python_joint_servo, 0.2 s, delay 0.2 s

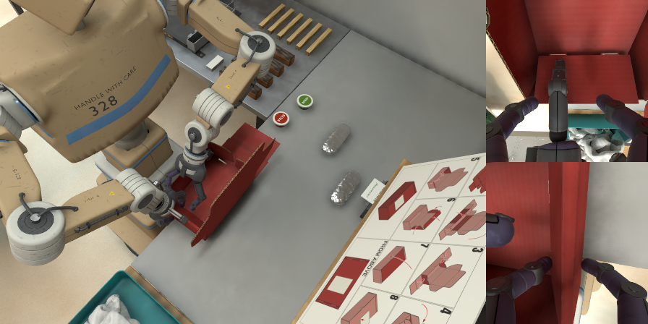R joints 96 20 -115 110 -53 -2 -95, 330 -105 38, -3 24 -97, 3 -97 -24, 33, tips 0 -25 146, 0 24 147. L joints 82 5 -87 95 -62 -8 -1, 340 -79 105, 0 -51 -86, 100 6 -4, 67, tips 0 42 146, 0 -41 147. Torso joints 475. Base. Camera 736 -281 1070, -30 37 -88, 77 63 -1
right.servo_j([1.671, 0.357, -2.008, 1.921, -0.917, -0.039, -1.657])
right.gripper.move(0.033)
right.move_thumb(0.000, -0.025, 0.146)
right.move_index(0.000, 0.024, 0.147)
left.servo_j([1.436, 0.084, -1.513, 1.650, -1.088, -0.135, -0.017])
left.gripper.move(0.067)
left.move_thumb(0.000, 0.042, 0.146)
left.move_index(0.000, -0.041, 0.147)
torso.move(0.475)
base.move(0.000, 0.000, 0.000)

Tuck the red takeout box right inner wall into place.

right.servo_j([1.670, 0.357, -2.009, 1.921, -0.917, -0.040, -1.657])
right.gripper.move(0.032)
right.move_thumb(0.000, -0.024, 0.145)
left.servo_j([1.189, 0.638, -1.408, 1.964, -0.763, -0.053, -0.374])
left.gripper.move(0.087)
left.move_thumb(0.000, 0.052, 0.146)
left.move_index(0.000, -0.052, 0.147)
